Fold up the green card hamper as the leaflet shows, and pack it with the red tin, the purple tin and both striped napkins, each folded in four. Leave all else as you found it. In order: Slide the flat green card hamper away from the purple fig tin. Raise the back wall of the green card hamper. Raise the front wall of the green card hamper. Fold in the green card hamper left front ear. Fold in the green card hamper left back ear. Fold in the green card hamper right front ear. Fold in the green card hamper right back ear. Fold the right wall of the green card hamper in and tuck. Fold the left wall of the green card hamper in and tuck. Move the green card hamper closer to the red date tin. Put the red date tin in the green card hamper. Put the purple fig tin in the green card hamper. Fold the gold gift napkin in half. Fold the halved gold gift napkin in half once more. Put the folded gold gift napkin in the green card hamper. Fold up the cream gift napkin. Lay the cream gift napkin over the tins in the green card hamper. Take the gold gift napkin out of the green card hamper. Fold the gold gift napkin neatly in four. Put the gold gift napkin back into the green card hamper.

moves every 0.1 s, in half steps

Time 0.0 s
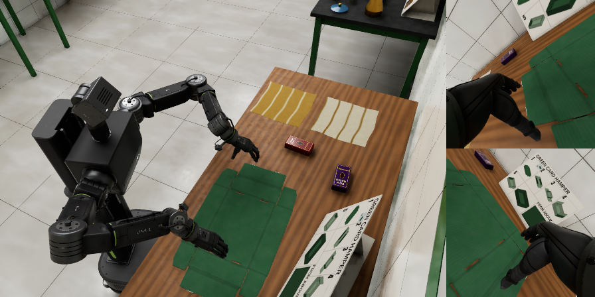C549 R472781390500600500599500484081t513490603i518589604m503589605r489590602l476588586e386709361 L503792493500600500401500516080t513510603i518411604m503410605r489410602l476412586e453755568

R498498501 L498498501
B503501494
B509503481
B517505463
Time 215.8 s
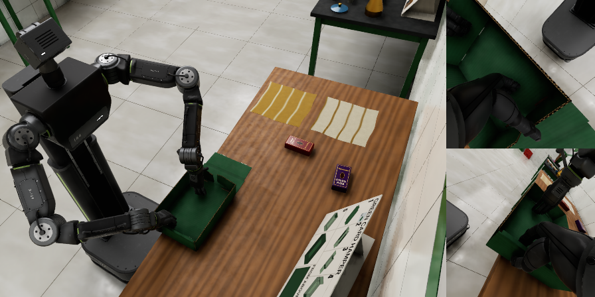C549 R423805423495600493557508582023t514525604i517559605m503562605r490562602l477558592e342755395 L459805477539577551533437570080t513511603i518411604m503410605r490410602l477413586e451718533

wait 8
Li503483491
Lm499491498
hold
hold
R499502496 Li502484491
hold
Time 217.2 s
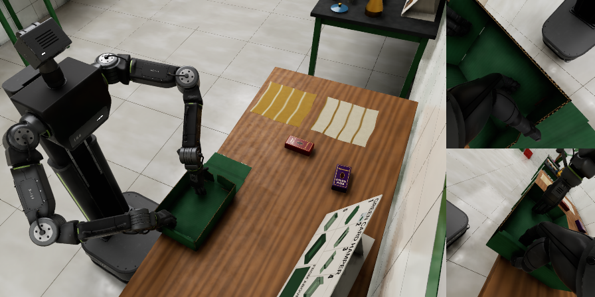C549 R423805423495600493557508582023t514525604i517559605m503562605r490562602l477558592e342755395 L459805477539577551533437570080t513511603i518410604m504410605r490410602l477413586e451718533

R498502494 Li502485492
R497502493
Lm498492499
hold
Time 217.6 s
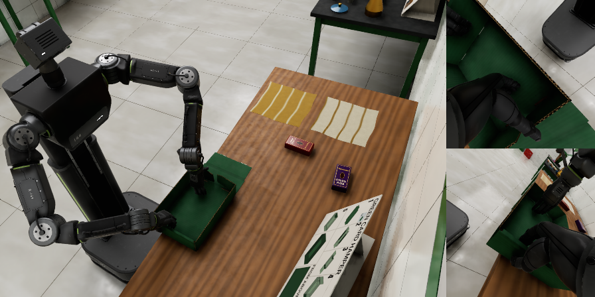C549 R423805422495600493557508582023t514525604i517560605m503562605r490562602l477558592e341755395 L459805477539577551533437570080t513511603i518410604m504410605r490410602l477413586e451718533

Li502486492
hold
hold
Lm498492498
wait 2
Li503486492
Lm498493499
hold
Li503486493
hold
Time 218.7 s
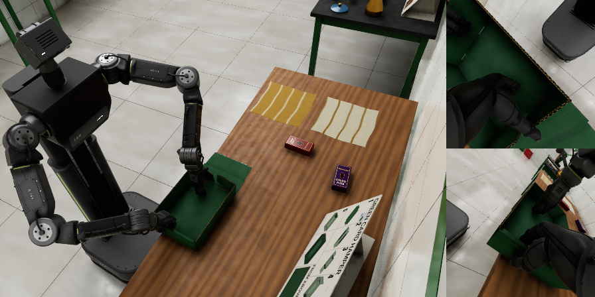C549 R423805422495600493557508582024t514525604i517560605m503562605r490562602l477558592e341755395 L459805477539577551533437570080t513511603i518410604m503410605r490410602l477413586e451718533

hold
hold
Li503487493
Li503487493m499493499
Li503487493
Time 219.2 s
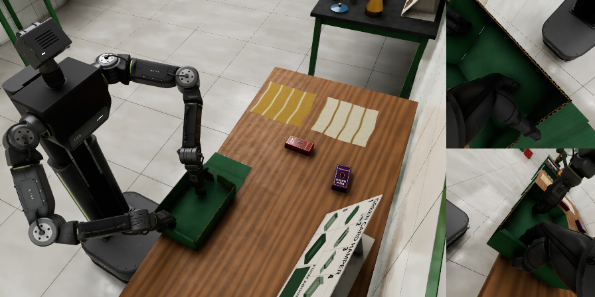C549 R423805422495600493557508582024t514525604i517560605m503562605r490562602l477558592e341755395 L459805477539577551533437570080t513511603i518411604m503410605r490410602l477413586e451718533

hold
hold
hold
hold
Lm499493499
hold
hold
hold
hold
hold
hold
Li502487493
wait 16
L500520506
L500524506
R496502495500500500500
R495502493502500499500 Li502486493
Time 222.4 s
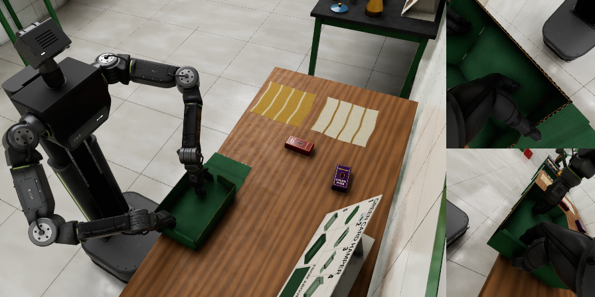C549 R423805422496600493557508582024t514525604i517560605m503562605r490562602l477558592e341755395 L459805477539577550533437570080t513511603i517412605m503411606r490410602l477413586e451718533

R495502491503500497500 Lm500492498
R496502491505500496500 Lt500499500
R496502489505500496500
R496502489506500498500r500499500 Li502485492
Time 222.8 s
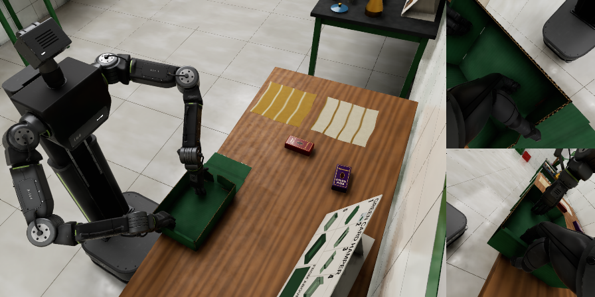C549 R423805422498600496557505582025t514525604i517562606m503563605r490563602l477559592e340755395 L459805477539577550534438571080t513511603i517412604m503411605r490410602l477413586e451718533

R494502490506500498500t499501499i500493499
R493502488506500498500t500502499l500499500
Rt500503499i500491498l500499500
Rt500504499m500496499l500499500 Li502484492m501492498
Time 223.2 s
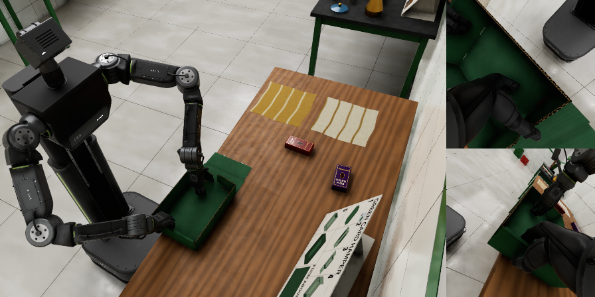C549 R422805421499600499556502583024t514527603i517563606m503565606r489564602l477561592e339755395 L459805477539578550534438571080t513511603i518412604m503411605r490410602l477413586e451718533

Rt500504499i500489498l500499500
Rt500504499m500495499
Rt500504499i500488498l500499500 Lm501492499
Rt500504499m501494499
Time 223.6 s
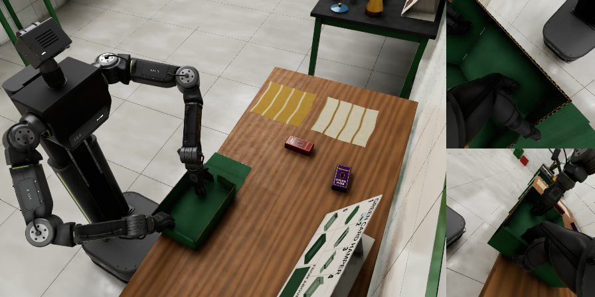C549 R422805421499600499557501582019t514532601i517563606m503564606r489564602l477561592e339755395 L459805477539578550534438571080t513511603i518411604m503410605r490410602l477413586e451718533

Rt500504499i500487497m501494498
Rt500504499i500486497 Li502485492
Rt501504498m500493498r500497499
Rt501505498i500485497r500496499 Lm500493499
Rt501506497i500484496m500493498 Li502484492
Rm500492498
Rt501507497i500483496
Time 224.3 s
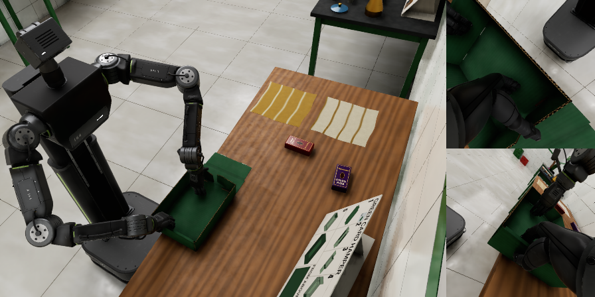C549 R422805421499600499557501582017t514534601i517562606m503564605r489564602l477561592e339755395 L459805477539578550534438571080t513511603i518411604m503410605r490410602l477413586e451718533

R496500491t501508497
Rt501509496i500482496l500498500
Rt501510496m500491498
Rt501511495i499481495
Rt501512494i499480494r500496499
Rt502513494m501491497
Rt502514493i500479494m501490497r501495499
Rt502515493 Li502485491
Rt502516492i500478493l500498500 Li502485492
Rt502517491m500489497 Li502486492
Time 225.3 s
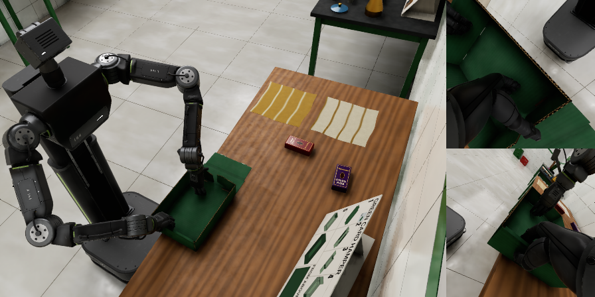C549 R422805421499600499556501583016t514534601i517562606m504563605r490563602l477561592e339755395 L459805477539578550534438571080t513511603i518411604m503410605r490410602l477413586e451718533

Ri500477493
Rt503518490
Rt503519489i499476492l500497499 Lm500493500
Rt503520489m500488497
Rt503521488i499475491m500488496r500495499
Rl500497500
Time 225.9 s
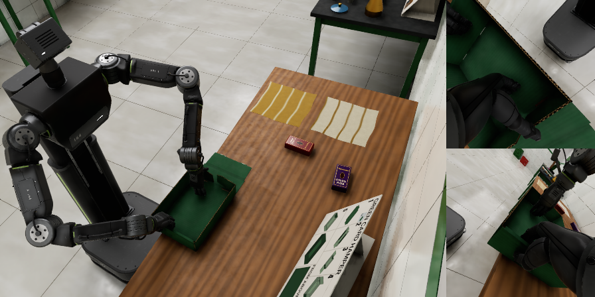C549 R422805421499600499556501583015t514535601i518562606m503563605r490563602l477560591e339755395 L459805477539578550534438571080t513511603i518412605m503410605r490410602l477413586e451718533

Rt503522487i499474491m501487496r500494499
Rt503523486 Li502484492
Rt504524485i499473490
Rt505528482i500469489m500483495
R496502491501502497500
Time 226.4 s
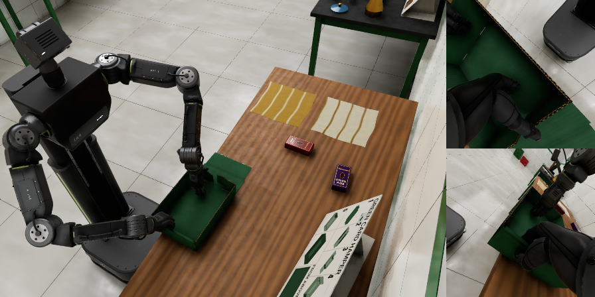C549 R422805421499600499556501583015t513535601i517561605m503563605r490563602l477560592e339755395 L459805477539578550534438571080t513511603i518412605m503411605r490410602l477413586e451718533

R496502489507502495500 Li501484491
R493504488512502491500 Lm500492499
R493504488513502491500
R493504488513502491500 Li501484491
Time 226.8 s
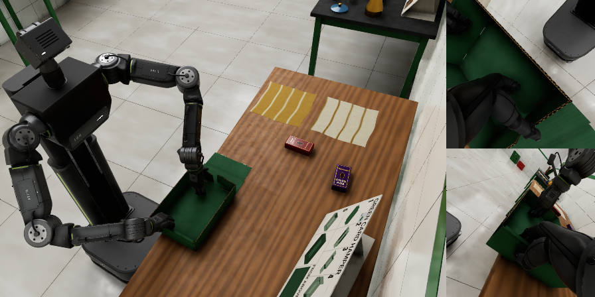C549 R422805421504600505557494582014t514535601i521560606m503562606r490562602l477560592e337756395 L459805477539578549534438571080t513511603i518411604m503410605r490410602l477413586e451718533

R494504490513500491500
R494504490515500490500i495470487r500494499l501496500
R494504490515500490500 Li501484491
R496504489515502490500
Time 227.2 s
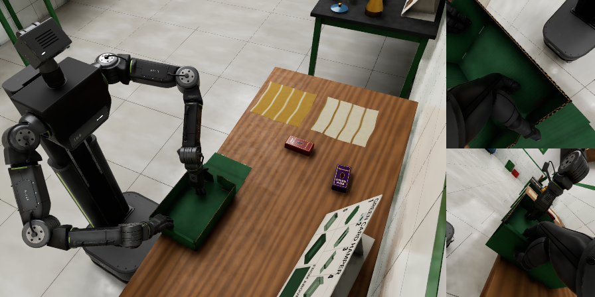C549 R422805421509599513556484582010t514536600i520558606m503560606r490561602l478561592e334758396 L459805477539578550534438571080t513511603i518411604m503410605r490410602l477413586e451718533

R496504491515502490500
R497504493515502490500t504525484i497473488r501494499
R497502493515500490500
R498502494512500491500t504524484i498475489m501488495r500496499l501495499
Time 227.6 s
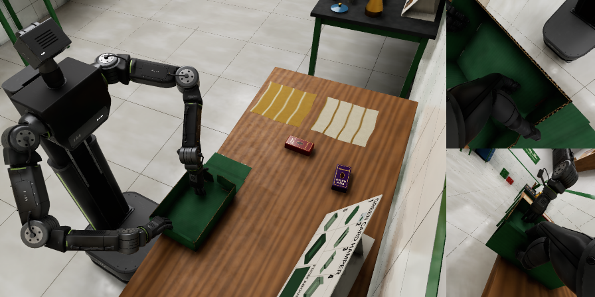C549 R422805420515597521555475580003t514539599i518554605m503556604r490558601l478561592e333759397 L459805477539577550534438571080t513511603i518412604m503410605r490410602l477413586e451718533

R500500494509502495500r500496499
Rt504524485 Li502483490
Ri500475489r500496499
hold
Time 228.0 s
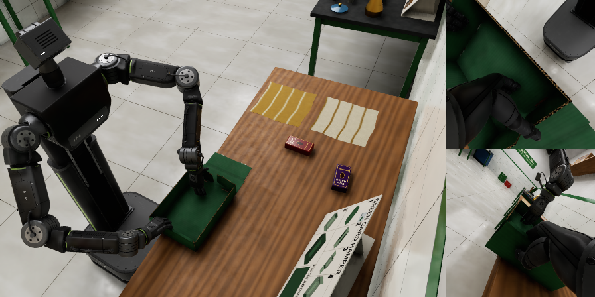C549 R422805421516596524554471579003t513539599i517553605m503555604r490557601l478561591e332760397 L459805477539577550533438571080t513511603i518411604m503410605r490410602l477413586e451718533

hold
hold
hold
hold
Li502482490
hold
hold
Rr501495499l500495500
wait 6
Li502481490
hold
Rt505524485l500494500
Li502482490
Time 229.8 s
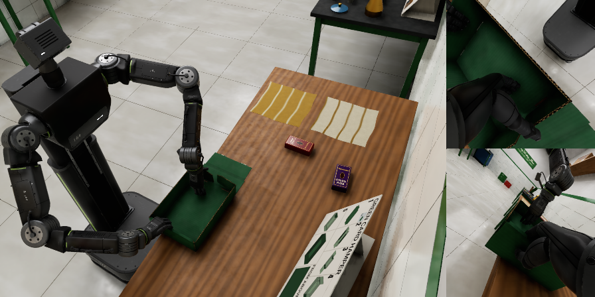C549 R422805421516596524554471579003t514539599i518553605m503555604r490557602l477561592e332760397 L459805477539578550534438571080t513511603i518411604m503410605r490410602l477413586e451718533

hold
Li502483491
Li502484492
Li501486494
Li501488495
L503522507i501491497
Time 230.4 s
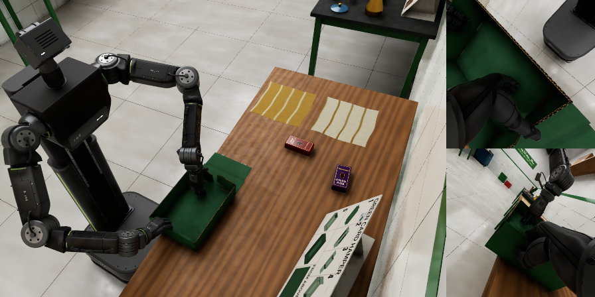C549 R422805421516596524554471579003t514539600i518553605m503555604r490557602l477560592e332760397 L459805476539577550533438571080t513511603i518411603m503411605r490410602l477413586e451718533

Li501493497
Rt505523486r500495498 Li501495498
R500502496496502501500 Li501497499
R500502496491504505500 Li500498501m501490499
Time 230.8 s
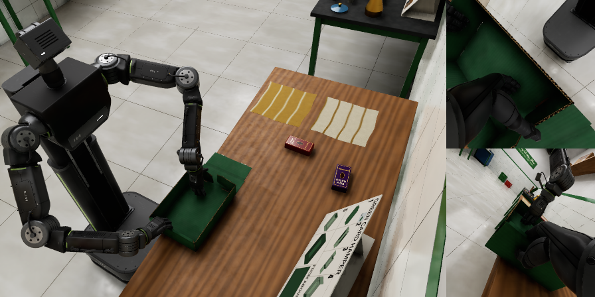C549 R422805421516596523554472580003t514539600i518553605m503555604r490557601l478560592e333760397 L458805476539577550533438571080t513511603i518413603m503413605r490410602l477413586e451718532

R501502497486504508500 Lt500499500i500501501
R501502497483504511500 Li500503502m501488499
R502502499483502513500 Lt500498500i500504501m501488498
R502504499482502513500 Li500505502
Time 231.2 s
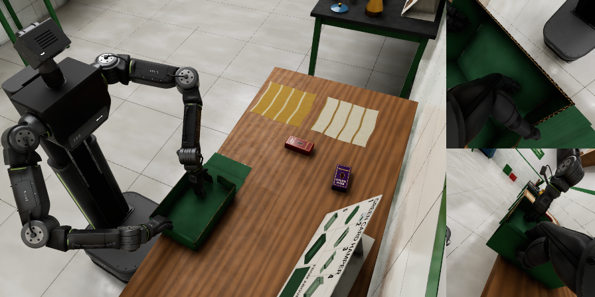C549 R422805421510598515555482581003t514539600i518553605m503555604r490557601l478559592e334758396 L458805476539577550533438571080t513509603i518414605m503413606r490410602l477413586e451718532

R502504499482502513500 Li500506501m501486497
R502504499482502513500i499475488l500495499 Li500505501
R502506499480502514500t504525485i499474488m501487495 Li500499500m501485497
R502506499480502514500 Lt500499501i500493499m500484498
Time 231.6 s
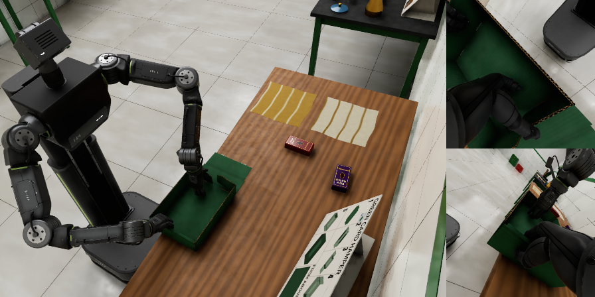C549 R422805421503600505556494583003t514538601i517553605m504554604r490556601l478557591e336757395 L458805476540577550533437571080t513509603i518418606m503413605r490410602l477413586e451719532

R501506497483502511500 Lt500498501i500492499m501484498
Rt505527483 Lt500500501i500492498m501484498
Lt500501500i500491497m501483497
Lt500502500i500491497
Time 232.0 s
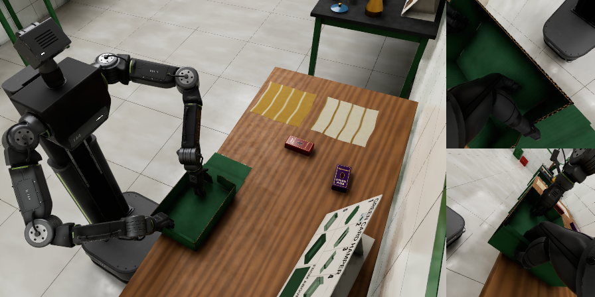C549 R422805421500600499557501582004t514537601i517552605m504554604r490555601l478556591e338756395 L459805476540577550533437571080t513510603i517416606m503412605r490410602l477413586e451718532

Li501490496
Li501489496m501483497
hold
Li501488495
R500508496 Li501488495
R501506497 Li501487495
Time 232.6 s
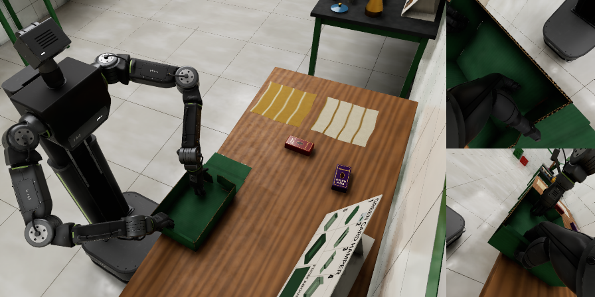C549 R422805421500600499557501582004t514537601i517552605m504554604r490555601l478556591e338756395 L459805476540577550533437571080t513511603i517414605m503411605r490410602l477413586e451718533

R502504499t505528481 L503516507
R502500499500500500500 L503504507i501487494m500484498
R503498501 L503488507i501487494
L501464508504498500500i501489495e505470507
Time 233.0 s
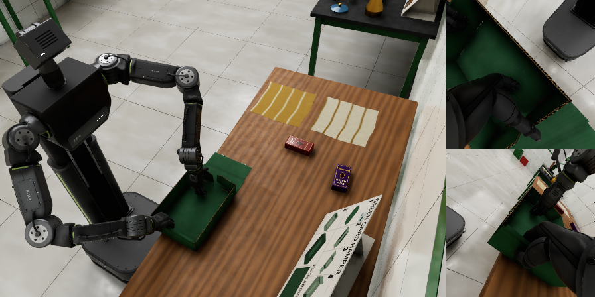C549 R422805421500600499556501583004t514536601i517552605m504553604r490555601l478555591e338756395 L459804477539577551533437570080t513511603i518405601m504408606r490410602l477413586e451718533

L499444509500494504500i500497498m500487496
L495424510490488512500i500507503m500495497
R496498501499500498500t506530480m499490496r500498500l500498500 L492418514484482519500i499509505m500508502
R496500501499498498500 L492420518477480524500m500512503
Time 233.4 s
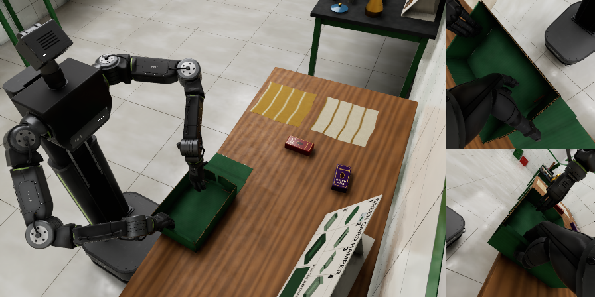C549 R422805421500600499556501583004t514536602i517552605m504553604r490554601l477555591e338756394 L459795478533580550532441574080t513511603i518407602m504398603r490410602l477413586e452712539

L492430523473478525500m500512502
R498500501500496500500 L491442531471476524500i500502501
Rr500497499l500498500 L487456544467474521500
R499500503498496501500 L482472558465474516500
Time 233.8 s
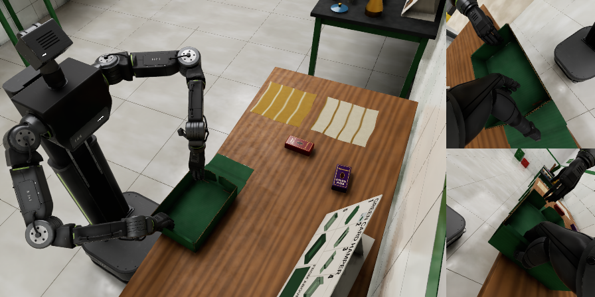C549 R422805421500600500555500584004t514536602i517552605m502553604r490554601l477554591e338756395 L457785482516590539529457586080t513511603i518411604m504410605r490410602l477413586e451709553

R499500503498494501500 L478488571464474512500
L474498578463474510500
R500500500500494500500 L473504581465474509500
R500500500500494500500 L474504577467476508500
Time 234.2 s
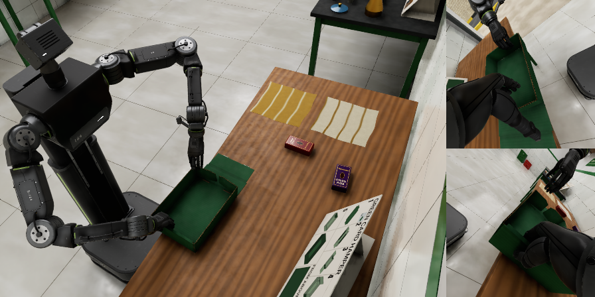C549 R422805421500600499552501585003t514536602i517552605m502552604r490553601l477553591e339755395 L453784493506597522518477596080t513511603i518411604m504410605r490410602l477413586e445711574

R500500500499494498500 L475504569471478507500
R497500499499494498500 L478504560474480506500
R497500499t505532479i500474488m501489496l500499500 L481504552478482504500
R497500499500496500500 L485504540482486503500
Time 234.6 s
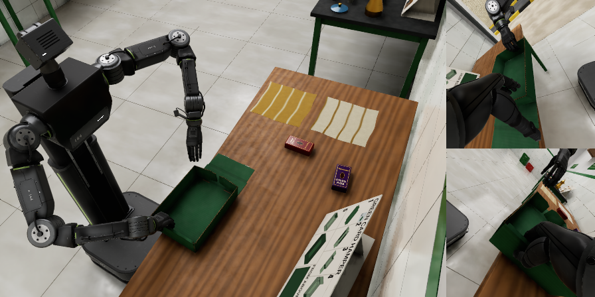C549 R422805421501600499549500587003t515537602i517552605m502552604r490553600l477552591e340755395 L449785503501600507507493599080t513511603i518411604m504410605r490410602l477413586e435712589

L488502530488490502500
L492500518492494501500
Rt504532478i500472487l500498500 L495500508
hold
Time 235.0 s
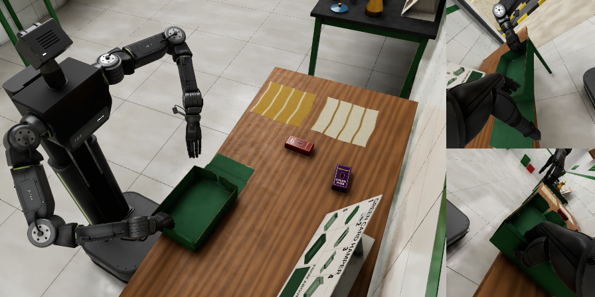C549 R422805421500600499548500588003t515537602i517552606m502552605r490553600l477551591e340755395 L448785506500600501503499600080t513511603i518411604m504410605r490410602l477413586e431712594

hold
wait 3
L497500497
hold
hold
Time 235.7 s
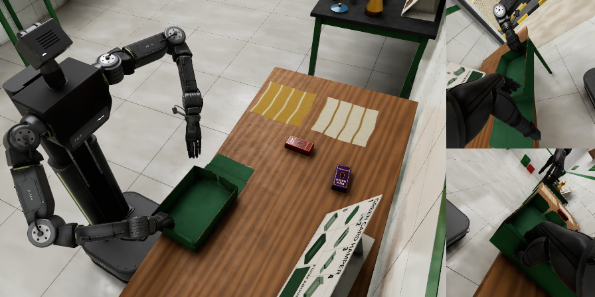C549 R422805421500600500548500588003t515537602i516552606m502552605r490552600l477551592e340755395 L448785506500600501503499600080t513511603i518411604m504410605r490410602l477413586e431712594

L497500499
Rt503532478r500500501l501498500
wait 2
Rt501521488i500483493m501493497 L501500491502502499500
Rt500504498i500497499m500499499l500500499 L504502483504502500500
Rt500499500i500501500m500501500r500501499l500501500 L508504471506502500500
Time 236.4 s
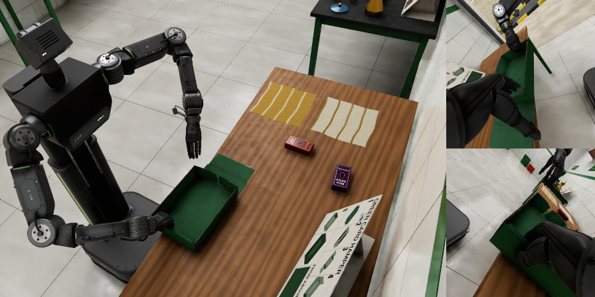C549 R422805421500600499548500588004t514536602i516553606m502552605r490553601l477550592e340755395 L448785505500600502503498600080t513511603i518411604m504410605r490410602l477413586e432712593

R499498498t500499500i500501500m500501500r500502500l500502500 L510506464506502500500e534502459
R497488499t500499500i500502500m500502500r500503500l500503500 L512508459506502500500e538498453
R497476499t500498500i500502500m500502500r500503500l500503500e503488490 L511508457508502499500
R498460501t500490501i501506499m500507500r500508500l500508500e502482484 L513508456508502499500
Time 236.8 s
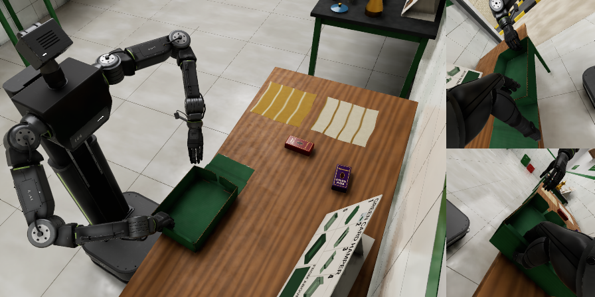C549 R422803421500600499548501588010t514533602i516556606m502555605r490555601l477554592e340755394 L451787499500600505504495600080t513511603i518411604m504410605r490410602l477413586e438712586

R497448499t499482501i501510499m501512500r500513501l500511500e504470477 L511508457508502499500
R496442495498500501500t499479502i501513499m501516500r500517501l499515500e504462473 L512514459508502499500
R497442486498502501500t499479501i501515500m501517500r500517501l500517499e504460473 L509522462
R496456474497506503500t499480501i501516500m500517500r500519500l500517497e503460473 L504530473506502498500
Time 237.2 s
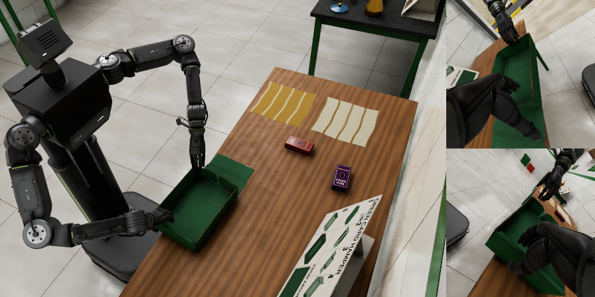C549 R422795420500600498548501587047t513512604i517570605m503572605r490574602l476571592e340749390 L453789493500599510505490599080t513511603i518411604m504410605r490410602l477413586e443713578

R498470460495508504500t500481500i500514501m500517500r500516500l500515495e503460475 L500536483
R497482454495508504500t500484498i500512499m500512499l500511495e503466480 L498538494
R498488456495508504500t500491498i500508498 L496538500
R496492463495506504500m500502500 L494534502
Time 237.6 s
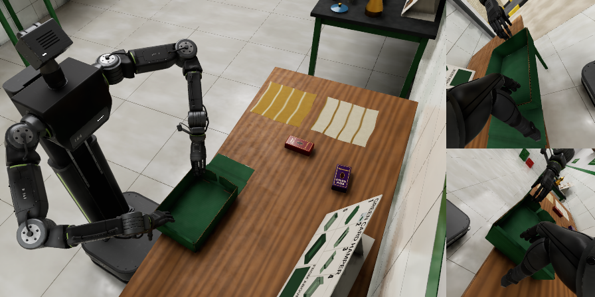C549 R422791414498600496552505585081t513491604i517585606m503589605r490589602l476586586e340744387 L453795491501599512506488599080t513511603i518411604m504410605r490410602l477413586e444715574

R497494471495506504500l500502499 L494530502
R497504482 L494524502
R498512490498502501500 L496520501
R499516496
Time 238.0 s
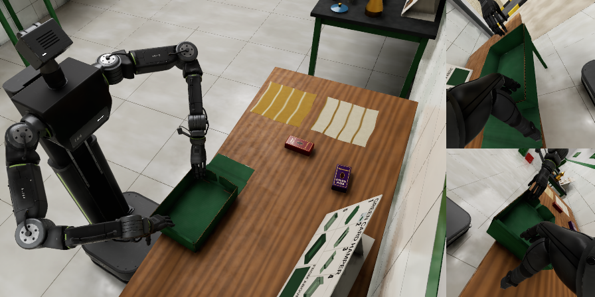C549 R422791410496600494554507584081t513490603i517585605m503589605r490589602l476588585e340743386 L453799491501599512506488599080t513511603i518411604m504410605r490410602l477413586e445717573

R497516499
R498514501
R499514503
R499514503
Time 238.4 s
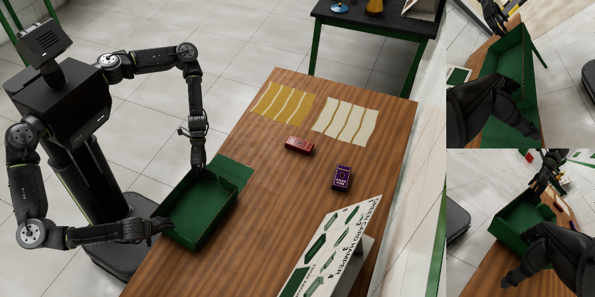C549 R422794409496600494554507584081t513490603i517585605m503590605r490589602l476588585e340744387 L452800491501599512506488599080t513511603i518411604m504410605r490410602l477413586e445717573

R498514501i500505498
R498514501 L498500501
Ri501506498m501499500
hold
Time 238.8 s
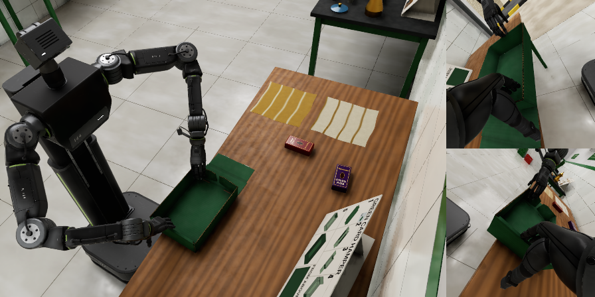C549 R422794410497600495554505584081t513490603i517587605m503591605r490589602l476588585e340744387 L452800491501599512506488599080t513511603i518411604m504410605r490410602l477413586e445717572

Ri501506498
R498510501m500498501
Ri500499500
Ri500497501
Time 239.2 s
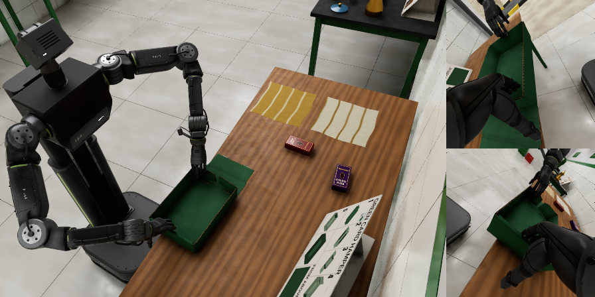C549 R422796410496600494554507584081t513490603i518592603m504590605r490590602l476588585e340745387 L453800491501599512506488599080t513511603i518411604m504410605r490410602l477413586e445717573

hold
R496498500 L498498501
R494496500 L498498501
Rm500500499
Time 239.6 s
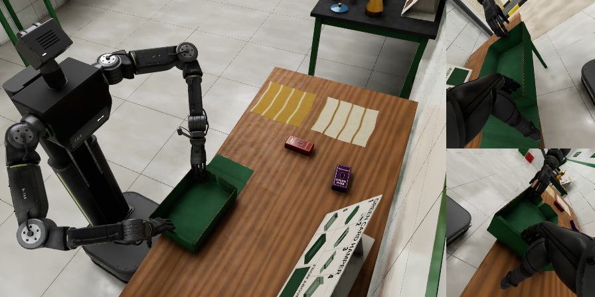C549 R422796410496600494554507584081t513490603i518590604m503589605r490590602l476588585e340745387 L452800491501599512506488599080t513511603i518411604m504410605r490410602l477413586e445717573

Rm500501500
Rm500501500
hold
Rm500499500
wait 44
R498490501
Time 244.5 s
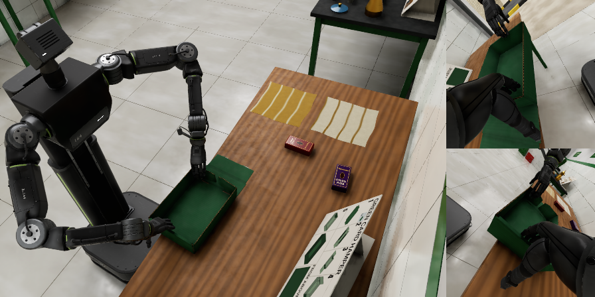C549 R422795410496600494554507584081t513490603i518590604m503590605r490590602l476588585e339744387 L452800491501599512506488599080t513511603i518411604m504410605r490410602l477413586e445717573

R499482503
R500474496
R500472489
R498478484
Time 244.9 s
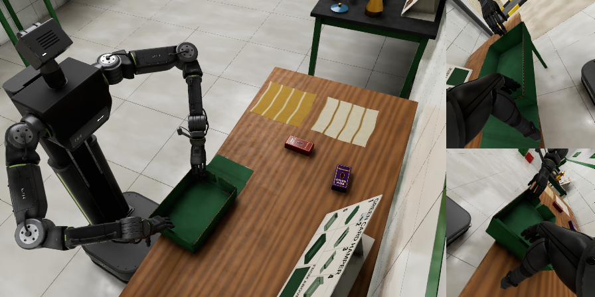C549 R422792409496600494554507584081t513490603i518589604m503590605r490590602l476588585e339743386 L452800491501599512506488599080t513511603i518411604m504410605r490410602l477413586e445717573

R494490485
R494502490
R496510495
R497512499
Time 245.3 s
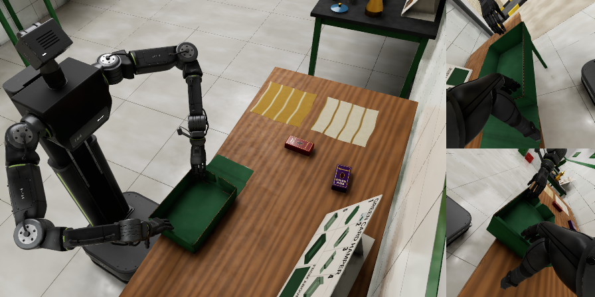C549 R421792407496600494554507584081t513490603i518589604m503590605r490590602l476588585e339743386 L452800491501599512506488599080t513511603i518411604m504410605r490410602l477413586e445717573

R498512501
R498512501
R498512501
R498510501
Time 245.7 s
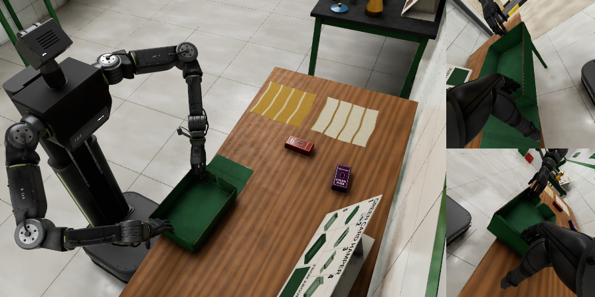C549 R421793407497600494554507584081t513490603i518589604m504589605r490590602l476588585e339743386 L452800491501599512506488599080t513511603i518411604m504410605r490410602l477413586e445717573

R497512499
R497512499
hold
hold
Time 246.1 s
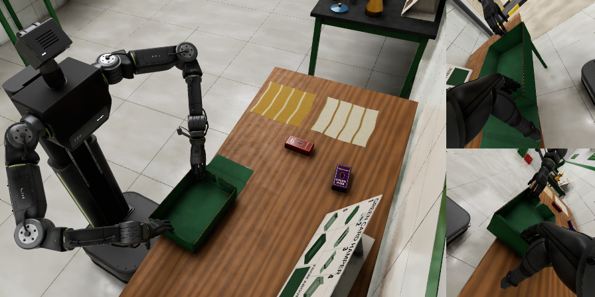C549 R421794407498600495554505584081t513490603i518589604m504590604r490590602l476588585e339744386 L452800491501599512506488599080t513511603i518411604m504410605r490410602l477413586e445717573

Rm500500502
hold
hold
Rm499499502
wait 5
Rm499499502
hold
hold
R498512501
hold
Rm499498501
hold
hold
hold
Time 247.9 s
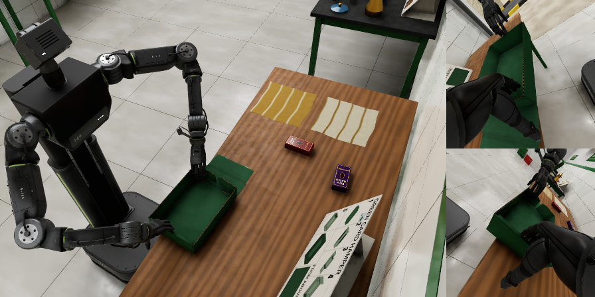C549 R421794407498600496554505584081t513490603i518589604m503590605r490590602l476588585e339744386 L452800491501599512506488599080t513511603i518411604m504410605r490410602l477413586e445717573

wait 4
Rm499499501
hold
R497514499
R497516499m499499502
R497520499
R497522499
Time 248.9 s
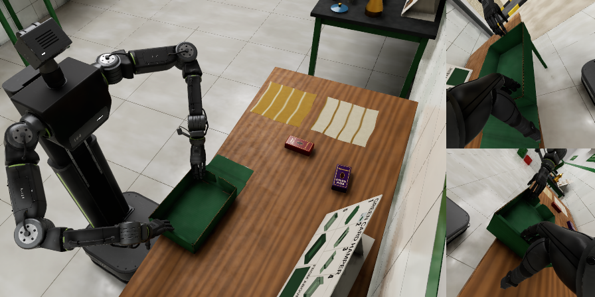C549 R421794407499600496554504584081t513490603i518589604m503590605r490590602l476588585e339744386 L452800491501599511506488599080t513511603i518411604m504410605r490410602l477413586e445717573

hold
hold
hold
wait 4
Ri500499500
